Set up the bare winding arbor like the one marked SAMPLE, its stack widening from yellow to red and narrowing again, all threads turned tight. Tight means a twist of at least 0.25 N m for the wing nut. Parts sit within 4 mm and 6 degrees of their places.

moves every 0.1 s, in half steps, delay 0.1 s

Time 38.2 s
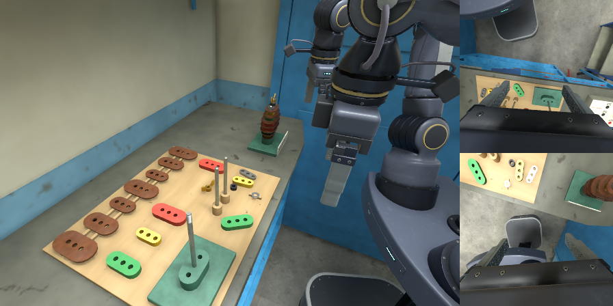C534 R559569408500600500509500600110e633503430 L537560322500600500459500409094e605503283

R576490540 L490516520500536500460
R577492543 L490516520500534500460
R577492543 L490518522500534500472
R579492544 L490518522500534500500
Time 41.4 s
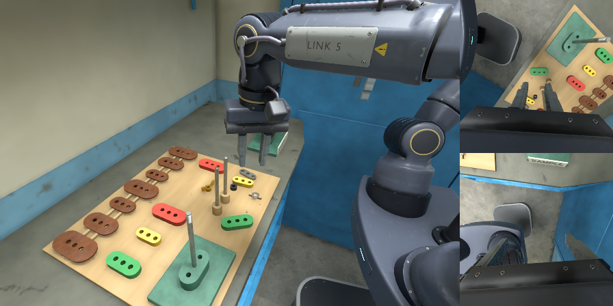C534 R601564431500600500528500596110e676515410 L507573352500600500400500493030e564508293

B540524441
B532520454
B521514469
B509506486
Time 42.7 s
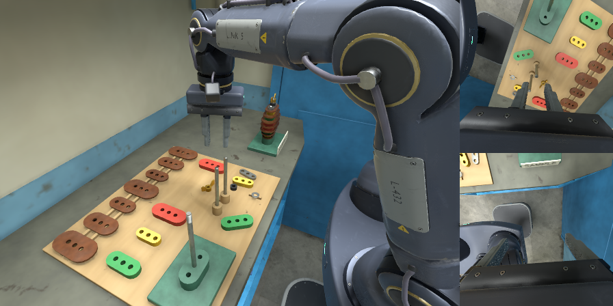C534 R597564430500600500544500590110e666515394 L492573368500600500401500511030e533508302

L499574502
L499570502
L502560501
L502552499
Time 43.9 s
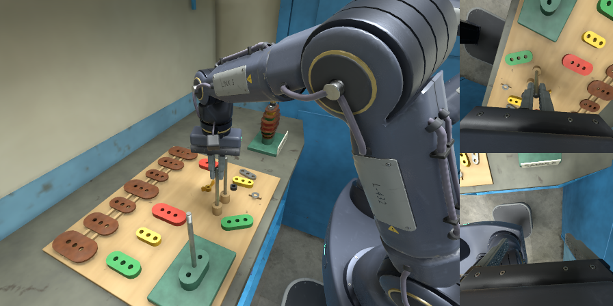C534 R597564430500600500544500590110e666515394 L492598369500600500401500512009e528511305

hold
hold
L501482498
L501462498
L501438498
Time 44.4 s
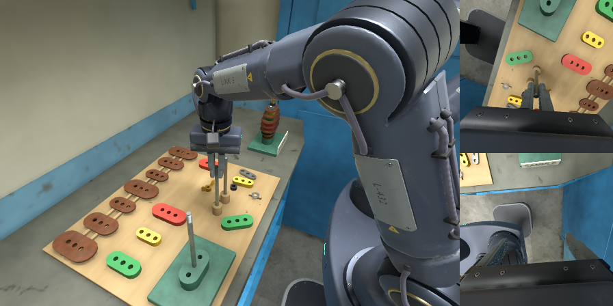C534 R597564430500600500544500590110e666515394 L491596369500600500401500512009e528511305

L500420492
L495422465
L489440437
L483464414
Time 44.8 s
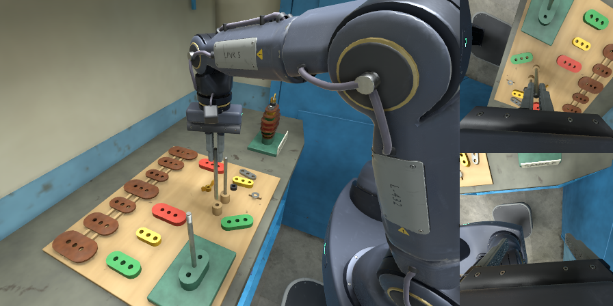C534 R597564430500600500544500590110e666515394 L491581364500600500401500512009e532508301

L482484403
L481500399
L479512398
L481522407
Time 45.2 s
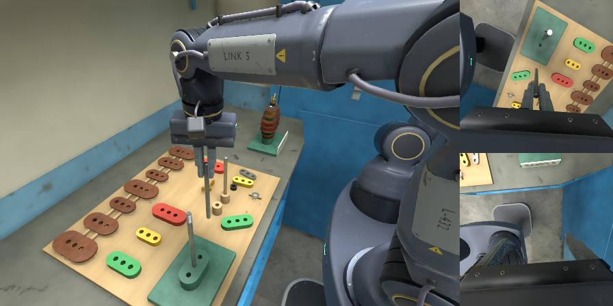C534 R597564430500600500544500590110e666515394 L487578344500600500401500512009e538506288

L484528416
L490526441
L493518465
L497510482
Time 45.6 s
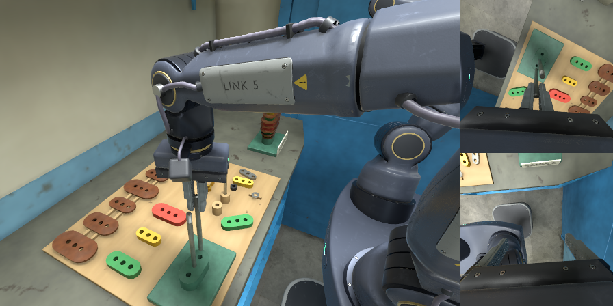C534 R597564430500600500544500590110e666515394 L484584328500600500401500512009e542505282

hold
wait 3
L502498501
L501498502
hold
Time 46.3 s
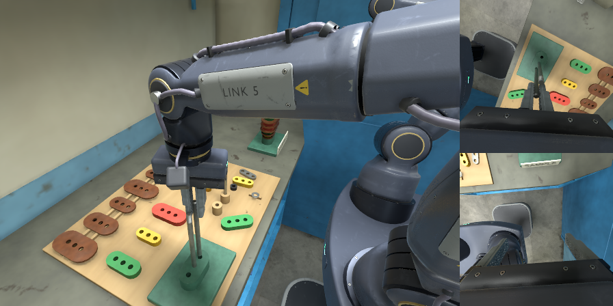C534 R597564430500600500544500590110e666515394 L483585327500600500401500512009e543505281

hold
hold
L502500499
L502502499
L502506499
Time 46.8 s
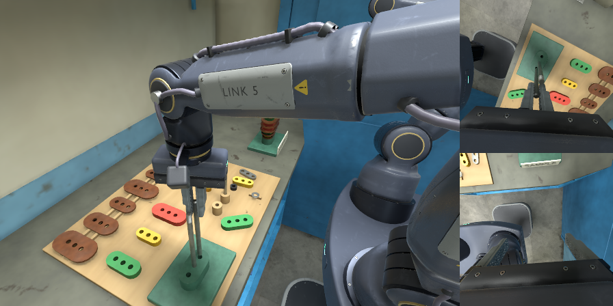C534 R597564430500600500544500590110e666515394 L483585328500600500401500512009e542505281

L502508499
L502510499
L502510499
L501510498
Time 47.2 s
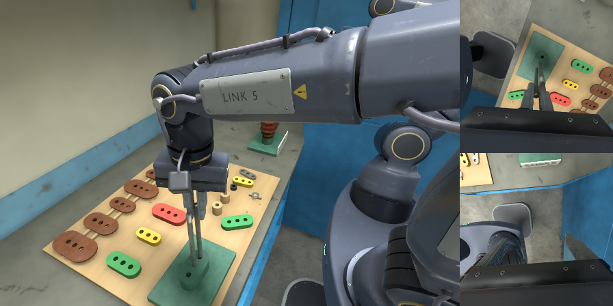C534 R597564430500600500544500590110e666515394 L484587327500600500401500512009e542505281

L502512501502500501500
L502516501
L500498500500500500500
hold
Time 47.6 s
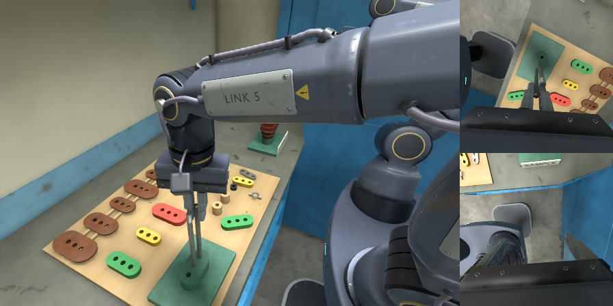C534 R598564430500600500544500590110e666515394 L484587327500600500401500512009e542505281

hold
hold
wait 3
L501500496
L501502496
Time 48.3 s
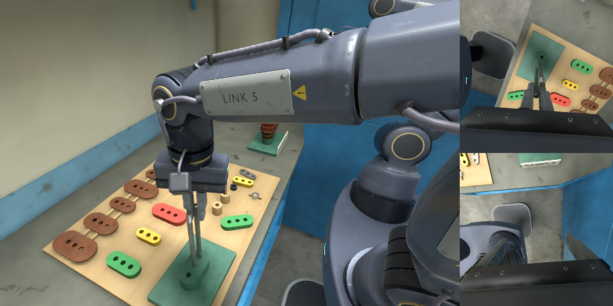C534 R597564430500600500544500590110e666515394 L483587327500600500401500512009e542505281

L499502498
L498502501
L499500504
L503500505
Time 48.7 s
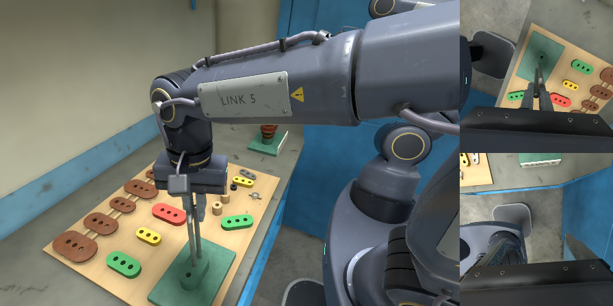C534 R597564430500600500544500590110e666515394 L483588327501600500401501512009e542505282

L505500504
L506502502
L507502498
L504500495502500499500
